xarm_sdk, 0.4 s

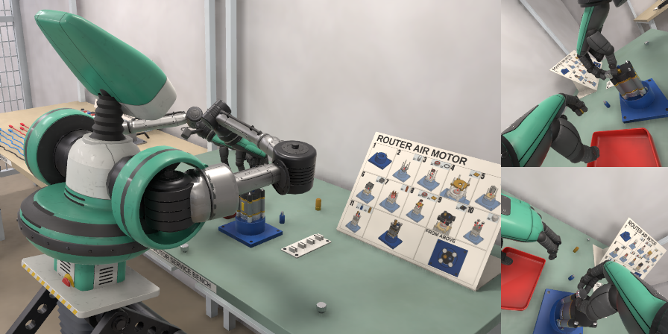R 497 28 153, 0 0 -100, 92 -38 0, 13, tips 15 32 124, 24 61 125, 6 60 125, -10 43 56, -22 42 51. L 567 144 121, 15 -31 -94, -37 87 -34, 68, tips 15 -5 125, 24 -88 125, 6 -88 125, -10 -40 66, -22 -39 60. Base. Camera -512 -1039 722, 64 68 -34, 73 -68 1
right.set_servo_cartesian([497.1, 28.4, 152.5, 180.0, 0.0, 67.4])
right.set_gripper_position(119)
right.move_thumb(15.2, 32.1, 124.0)
right.move_index(23.8, 60.9, 125.2)
right.move_middle(6.4, 60.2, 125.2)
right.move_ring(-9.9, 42.9, 55.9)
right.move_little(-21.7, 41.8, 51.1)
left.set_servo_cartesian([567.1, 144.3, 120.8, -160.0, 0.8, -156.8])
left.set_gripper_position(602)
left.move_thumb(14.6, -5.2, 124.6)
left.move_index(24.2, -88.2, 125.4)
left.move_middle(6.1, -88.2, 125.5)
left.move_ring(-9.9, -40.1, 65.9)
left.move_little(-21.6, -39.0, 59.8)
base.move(0.0, 0.0, 0.0)

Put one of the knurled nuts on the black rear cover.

right.set_servo_cartesian([499.2, 27.2, 152.1, 179.6, 0.4, 23.9])
right.set_gripper_position(0)
right.move_thumb(17.1, 45.2, 120.0)
right.move_index(22.5, 54.6, 123.3)
right.move_middle(5.6, 52.9, 122.1)
right.move_ring(-10.3, 42.5, 55.9)
right.move_little(-21.4, 41.8, 51.0)
left.set_servo_cartesian([567.1, 144.1, 121.2, -159.9, 0.8, -156.8])
left.set_gripper_position(603)
left.move_thumb(14.7, -4.4, 124.6)
left.move_index(24.2, -88.3, 125.4)
left.move_middle(6.1, -88.4, 125.5)
left.move_ring(-9.9, -40.2, 66.0)
left.move_little(-21.4, -39.0, 59.8)
base.move(0.0, -0.1, 0.0)
